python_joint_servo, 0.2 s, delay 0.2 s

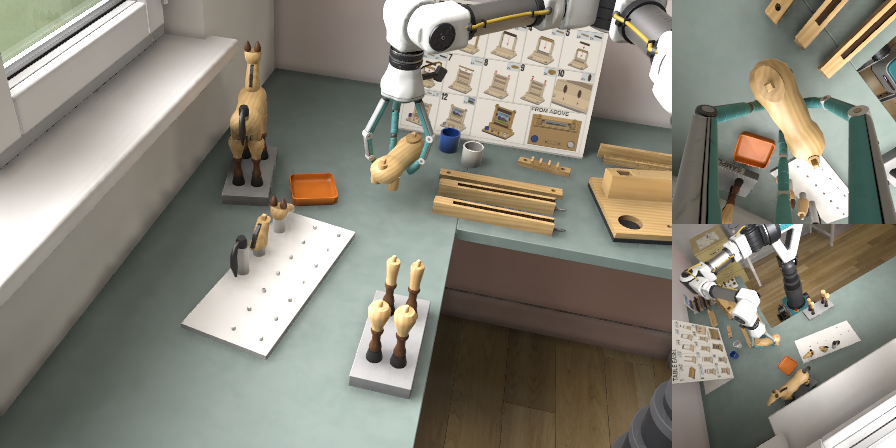R joints 103 77 -99 117 89 -86 -64, 517 -427 823, 1 0 -100, -23 97 0, 54, tips 0 -33 199, 31 19 200, -28 15 199. Torso joints 247. Base. Camera 366 727 1535, 17 -78 -60, -97 -25 5
arm.servo_j([1.802, 1.350, -1.727, 2.038, 1.553, -1.501, -1.120])
arm.gripper.move(0.054)
arm.move_thumb(0.000, -0.033, 0.199)
arm.move_index(0.031, 0.019, 0.200)
arm.move_middle(-0.028, 0.015, 0.199)
torso.move(0.247)
base.move(0.000, 0.000, 0.000)

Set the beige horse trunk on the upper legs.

arm.servo_j([1.873, 1.237, -1.690, 2.210, 1.635, -1.574, -0.917])
arm.gripper.move(0.039)
arm.move_thumb(0.000, -0.032, 0.199)
arm.move_index(0.026, 0.015, 0.199)
arm.move_middle(-0.026, 0.016, 0.199)
torso.move(0.249)
